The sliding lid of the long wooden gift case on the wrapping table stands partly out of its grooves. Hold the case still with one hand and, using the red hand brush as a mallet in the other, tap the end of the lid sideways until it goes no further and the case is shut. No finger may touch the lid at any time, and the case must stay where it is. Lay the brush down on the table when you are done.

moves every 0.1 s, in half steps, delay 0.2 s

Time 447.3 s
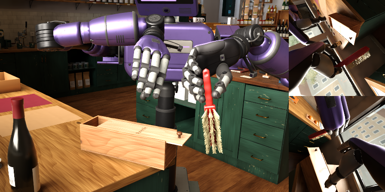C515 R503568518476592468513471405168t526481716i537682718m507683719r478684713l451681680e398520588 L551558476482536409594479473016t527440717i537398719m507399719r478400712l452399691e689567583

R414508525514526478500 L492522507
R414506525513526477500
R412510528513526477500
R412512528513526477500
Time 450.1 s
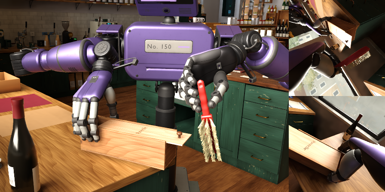C515 R462610529518598491457500410122t527506717i537654720m507653719r478653713l452661689e354555619 L549565476480539410592475469016t527440717i537398719m507399719r479400713l452399691e688569583

Rt501536499i500482500m500493499r500497500
Rt501536498i499481499l500499500
Rt501535498
Rl500498500
hold
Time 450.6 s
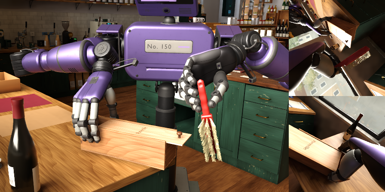C515 R463610530518598492457500410119t526508718i536653719m507654719r478653713l452654691e354555619 L549565477480538410592475470016t527440717i537398719m507399719r479400713l452399691e688569583

hold
hold
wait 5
L421496539502502501500
L361496569502504501500
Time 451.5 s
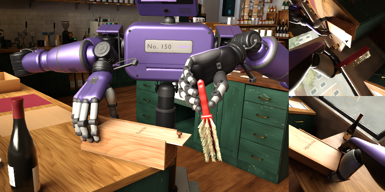C515 R463610530518598492457500410119t526508718i536653719m507654719r478653713l452653691e354555619 L549564477480538410592475470016t527440717i537398719m507399719r479400713l452399691e688569583

L411496545t503470490i499515495
L523492493
L591496464
L575502470
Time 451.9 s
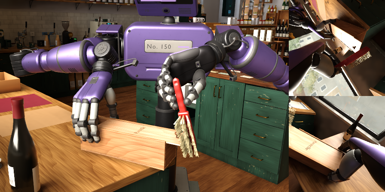C515 R462610529518598492457500410119t527509718i536653719m507654719r478653713l452653691e355555619 L531565484480539410592474469016t527440717i537397719m507399719r479400713l452399691e676570577

L463500518
L379494559
L421496543
L523492493
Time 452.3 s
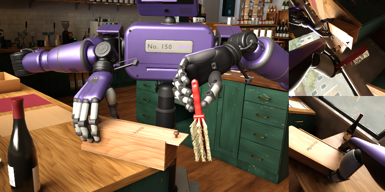C515 R463610529518598492457500410119t527509718i536654719m507654719r478654713l451653691e354555619 L541565480477538411591476466016t528440717i537397720m507399719r479401713l452399691e683570581

Rt499534498i500480500m501492499l501500500 L589496463
L573500469
L463498518502504501500
L378494561
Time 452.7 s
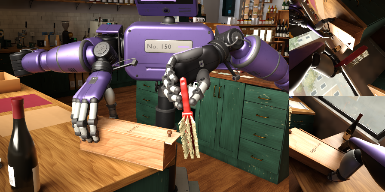C515 R463610529518598491457500410119t527509718i536654719m507654719r478654713l452653691e354555620 L538564482481538410592474469015t529439717i537396720m507399719r479402712l452399691e681569579

L421494543
L523494493
L589496463
L573500469
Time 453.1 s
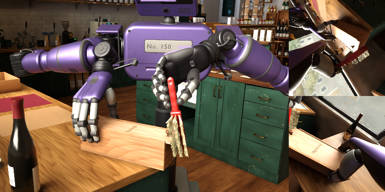C515 R462610529518598491457500410119t527509718i537654719m507654719r478654713l452654690e355555619 L526565487480539410591474468015t529439717i537396720m507399719r479402712l452399691e673570576

R498498504500500500500 L465498519
L378496561
L417494543
L518492495
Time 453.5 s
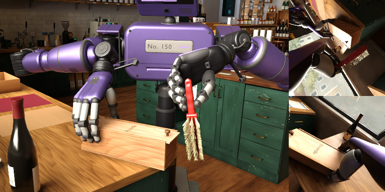C515 R463610529518598492457500410119t527509718i537654719m507654719r478654713l452654690e354555619 L536565482477539411591476466015t529439717i537396720m507399719r479402712l452399691e680570579

L584494465
L583500467
L541498481
hold
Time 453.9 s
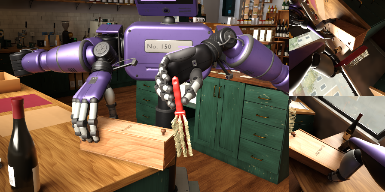C515 R463610529518598492457500410119t527509718i537654719m507654719r478654713l452654690e354555620 L532564484481539410592474469015t529439717i537396720m507399719r479402712l452399691e676569577

hold
hold
hold
Rt499534498l499499501
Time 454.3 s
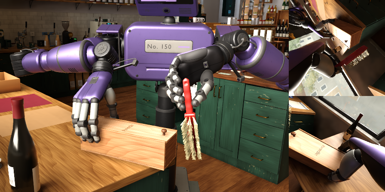C515 R463610529518598492457500410119t527509718i537654719m507654719r478654713l452654690e354555619 L537565482478539410591475467015t529439717i537396720m507399719r479402712l452399691e681570580

Rt499517500i500490500m500496500r500498500l499499500 L497486503504498502500
Rt501500500i500500501m500499500r500499500l501500500 L489468504510492502500
Rt500499500i500502500m500502500r500502500l501502500 L480442506517488506500
Rt500498500i500503500m500503500r500503500l502498501 L471422507524484506500
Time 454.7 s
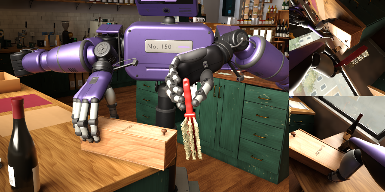C515 R463610529518598492457500410119t527509718i537654719m507654719r478654713l451654691e354555619 L537564482479539411592476468015t529439717i537396720m507399719r479402712l452399691e680569579

Rt500497500i500504500m500504500r500504500l500503500 L467410505527480508500e425430457
Rt499493500i500508500m500507500r500508500l500506498 L465410504529478509500
Rt499485500i500514500m500515500r500515500l501513495 L462414507529478509500
Rt500487501i500520500m500521500r500521500l500523489 L457424507528480511500
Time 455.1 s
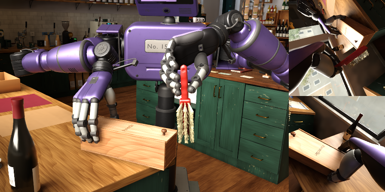C515 R462610529518598491457500410126t527505718i537657719m507657719r478657713l453656691e354555619 L533551482487553416596485475015t529439717i537396720m507399719r479402712l452399691e670558572

R498486504t501486499i500513500m500519500r500514499l499519491 L447438507526480512500
R493466506t500490498r500512499 L438456507526478512500
R490438507i500503499l499502499 L429470507524478511500
R487416509r500504500 L423480509524480511500
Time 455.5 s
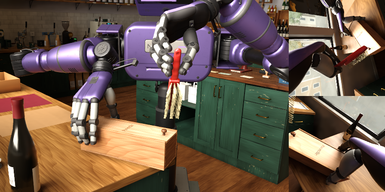C515 R462609530518598491457500410165t527488718i537679719m507679719r478678713l452678681e354555619 L524537483495571430599496488015t529439717i537396720m507399719r479402712l452399691e652542566

R477406512 L416492510524480511500
R461408513502498501500 L413504509523478513500
R443420514502496501500 L406516510521478512500
R424436514501496503500 L401522510521480512500
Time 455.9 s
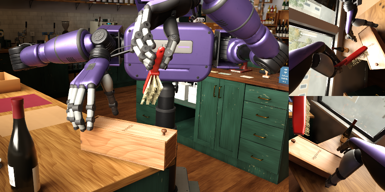C515 R459594531518598491456500410168t526481716i537681719m507683719r478684713l451680680e352548621 L508534486500585448600502504015t529439717i537396720m507399719r479402712l452399691e632533563

R411448517501496503500 L398528511521482512500e406502508
R405458516502496501500 L398536513521482512500e418490511
R403464515502496501500 L400540512520480514500
R402470517501496503500 L406546510518480513500
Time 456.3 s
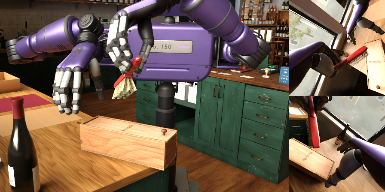C515 R444580534516598492459499409168t526481716i537681719m507683719r478684713l451680680e344542632 L488539488502595468598505521015t529439717i537396720m507399719r479402712l452399691e611529564

R405472516498496504500 L408554509516482514500
R407474515501496503500 L413560509516484514500
R415476514501498503500 L419568509516484514500
R424478512499498502500e497504512 L429578507515486511500e479432517
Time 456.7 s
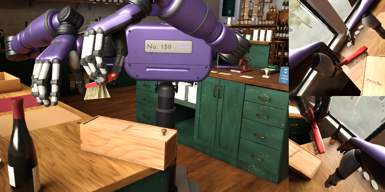C515 R423574536515599493463500407168t526481716i537681719m507683719r478684713l451680680e334540650 L467549491500599487593505536015t529439717i537396720m507399719r479402712l452399691e592527568

R433484512498498504500e489498530 L438588507511486509500e488416517
R444484512e494492524 L446592498510484511500e481444518
R455482512498500504500e497494512 L453608492513480515500e468504512
R464490506 L463620490509484513500e474558504
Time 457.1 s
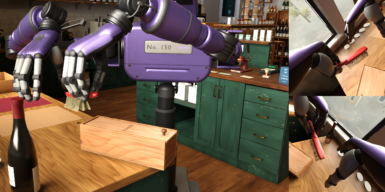C515 R406570538514599495466500406168t526481716i537681719m507683719r478684713l451680680e329540663 L451564495498600499591502542015t529439717i537396720m507399719r479402712l452399691e581522572

R477498498 L478610495504492511500e485576495
R492494503500500500500 L493588501499496508500
L499574508
L499570506498498505500
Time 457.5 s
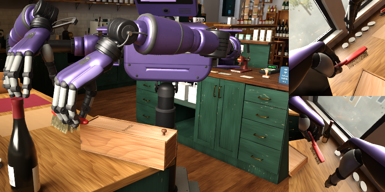C515 R398569539513599495467500406168t526481716i537681719m507683719r478684713l451680680e328538669 L442587494494600508586501550015t529439717i537396720m507399719r479402712l452399691e576525574

L504568502
L504560502
L503544503
L504532506e476532509
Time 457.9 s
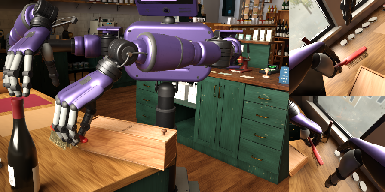C515 R398568540513599494467499406168t526481716i537681719m507683719r478684713l451680680e327538669 L441602494492599506586503552015t529439717i537396720m507399719r479402712l452399691e579534572

L502524505
L503516503
L503508503r500503499
hold
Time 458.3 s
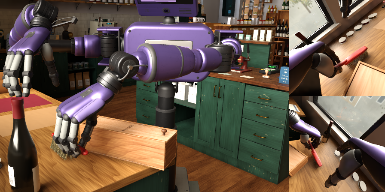C515 R398568540513599495467499406168t526481716i537681719m507683719r478684713l451680680e328538669 L441611494491599507586504552015t529439717i537396720m507399719r479402713l452399691e580538571

R499498502
hold
hold
hold
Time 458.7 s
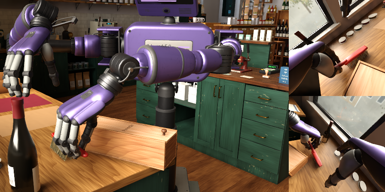C515 R398568540513599495467499406168t526481716i537681719m507683719r478684713l451680680e328538669 L441612494491599507586505552015t529439717i537396720m507399719r479402713l452399691e580539571

L502502505
hold
hold
hold
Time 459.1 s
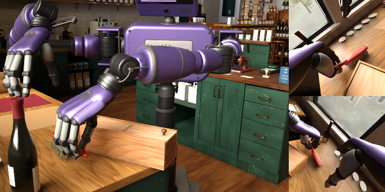C515 R398568540513599495467499406168t526481716i537681719m507683719r478684713l451680680e328538669 L441612494491599507586505552015t529439717i537396720m507399719r479402713l452399691e580539571

hold
hold
hold
hold
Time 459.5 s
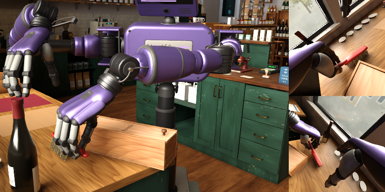C515 R398568540513599495467499406168t526481716i537681719m507683719r478684713l451680680e328538669 L441612494491599507586505552015t529439717i537396720m507399719r479402713l452399691e580539571

hold
hold
hold
hold
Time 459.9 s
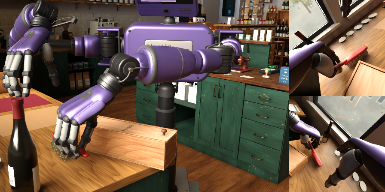C515 R398568540513599495467499406168t526481716i537681719m507683719r478684713l451680680e328538669 L441612494491599507586505552015t529439717i537396720m507399719r479402713l452399691e580539571

hold
hold
hold
hold
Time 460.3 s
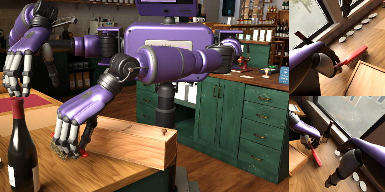C515 R398568540513599495467499406168t526481716i537681719m507683719r478684713l451680680e328538669 L441612494491599507586505552015t529439717i537396720m507399719r479402713l452399691e580539571

hold
hold
hold
hold
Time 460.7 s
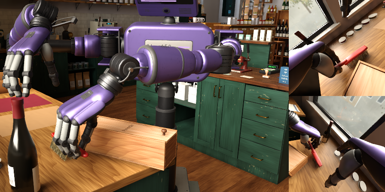C515 R398568540513599495467499406168t526481716i537681719m507683719r478684713l451680680e328538669 L441612494491599507586505552015t529439717i537396720m507399719r479402713l452399691e580539571

hold
hold
hold
hold
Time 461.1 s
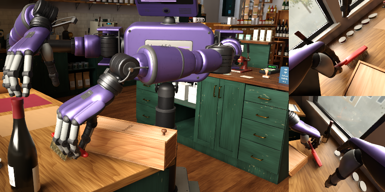C515 R398568540513599495467499406168t526481716i537681719m507683719r478684713l451680680e328538669 L441612494491599507586505552015t529439717i537396720m507399719r479402713l452399691e580539571

hold
hold
hold
L502498505
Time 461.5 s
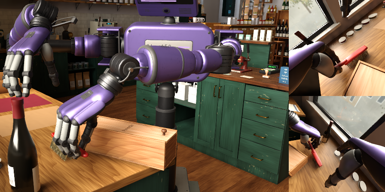C515 R398568540513599495467499406168t526481716i537681719m507683719r478684713l451680680e328538669 L441612494491599507586505552015t529439717i537396720m507399719r479402713l452399691e580539571

hold
hold
L503498503
L502498505
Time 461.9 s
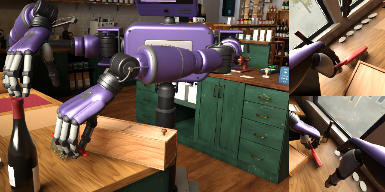C515 R398568540513599495467499406168t526481716i537681719m507683719r478684713l451680680e328538669 L441612494491599507586504552015t529439717i537396720m507399719r479402713l452399691e580539571

hold
hold
hold
hold
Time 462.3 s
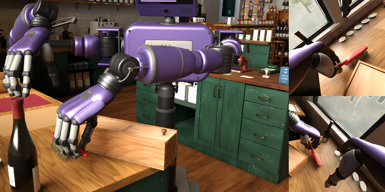C515 R398568540513599495467499406168t526481716i537681719m507683719r478684713l451680680e328538669 L441612494491599507586504552015t529439717i537396720m507399719r479402713l452399691e580539571

Lt500486495i499509497m500504498r500502499
Lt501500500i500501500m500501500r500501500
Lt500501500i500498500m500498500r500498500l500498500
Lt500502500i500497500m500497500r500496500l500497500
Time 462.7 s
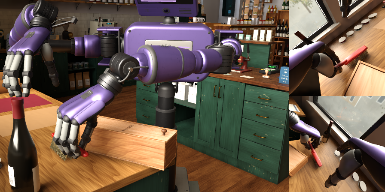C515 R398568540513599495467499406168t526481716i537681719m507683719r478684713l451680680e328538669 L441612494491599507586504552016t529439717i537396720m507399719r479402713l452399691e580539571

Lt500503500i500496500m500496500r500495500l500495500
Lt499507500i500492500m500492500r500488500l500488500
Lt498513500i500487499m500485500r500487500l501487500
L503494503t498511500i500490499r500486500l501486500
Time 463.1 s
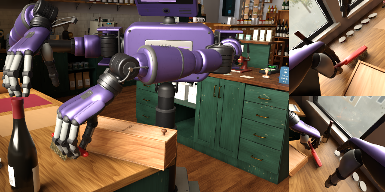C515 R398568540513599495467499406168t526481716i537681719m507683719r478684713l451680680e328538669 L441612494491599507586504552022t529442717i537393720m507396719r478398712l452396691e580539571

Lr500491500l500490500
Lt499502500i500499500
R501498503 Lr500498500
Li500501500
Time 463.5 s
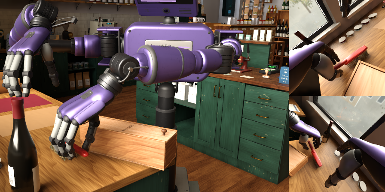C515 R398568540513599495467499406168t526481716i537681719m507683719r478684713l451680680e328538669 L441612494491599507586504552048t527455717i537380719m507381719r478382712l453379691e580539571

hold
hold
hold
hold
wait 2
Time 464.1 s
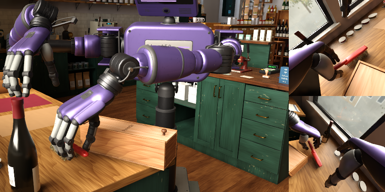C515 R398568540513599495467499406168t526481716i537681719m507683719r478684713l451680680e328538669 L441612494491599507586504552048t527456718i537381719m507381719r478380713l452377691e580539571

L502486505
L502470505
L501442503
L501416503
L504398506
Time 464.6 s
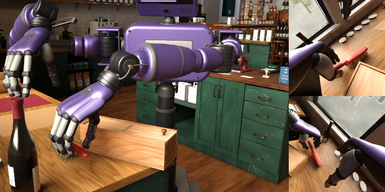C515 R398568540513599495467499406168t526481716i537681719m507683719r478684713l451680680e328538669 L441608494491599507586505552048t527456718i537381719m507381719r478380713l452377691e581538571

L504392511e460458519
L511398514e474458514
L517410521e487462509
L523424526
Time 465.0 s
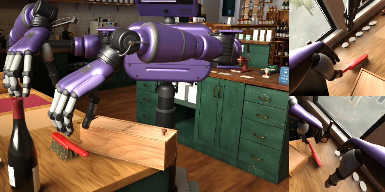C515 R398568540513599495467499406168t526481716i537681719m507683719r478684713l451680680e328538669 L442588495490599507585505552048t527456718i537381719m507381719r478380713l452377691e580528572

L524440529
L522452525
L517462521
L511472514
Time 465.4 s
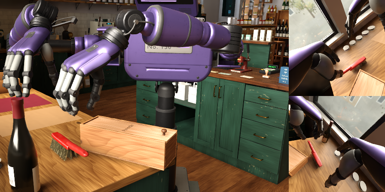C515 R398568540513599495467499406168t526481716i537681719m507683719r478684713l451680680e328538669 L446573500490599505585506552048t527456718i537381719m507381719r478380713l452377691e587518571

hold
hold
hold
hold
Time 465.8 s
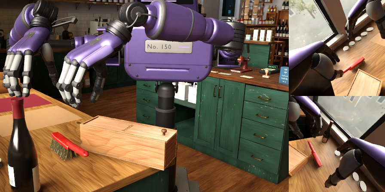C515 R398568540513599495467499406168t526481716i537681719m507683719r478684713l451680680e328538669 L448569502490599506585505552048t527456718i537381719m507381719r478380713l452377691e591515570

hold
hold
hold
L503498503
hold
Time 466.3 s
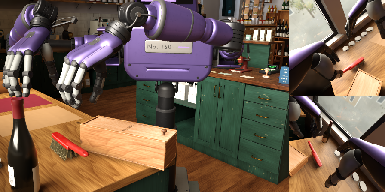C515 R398568540513599495467499406168t526481716i537681719m507683719r478684713l451680680e328538669 L448569502491599507586504552048t527456718i537381719m507381719r478380713l452377691e590516571

hold
hold
hold
hold
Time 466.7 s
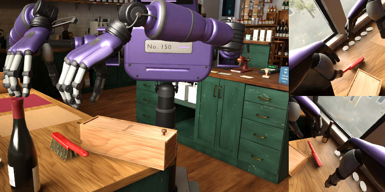C515 R398568540513599495467499406168t526481716i537681719m507683719r478684713l451680680e328538669 L448569502491599507586504552048t527456718i537381719m507381719r478380713l452377691e590516570

hold
hold
hold
hold
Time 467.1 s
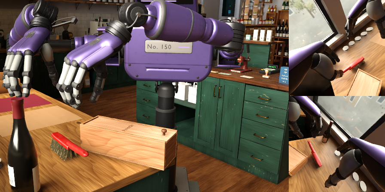C515 R398568540513599495467499406168t526481716i537681719m507683719r478684713l451680680e328538669 L448569501491599507586504552048t527456718i537381719m507381719r478380713l452377691e590516570

hold
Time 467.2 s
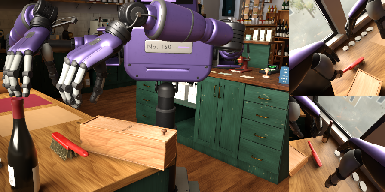C515 R398568540513599495467499406168t526481716i537681719m507683719r478684713l451680680e328538669 L448569502491599507586504552048t527456718i537381719m507381719r478380713l452377691e590516570

hold
hold
hold
hold
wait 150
done
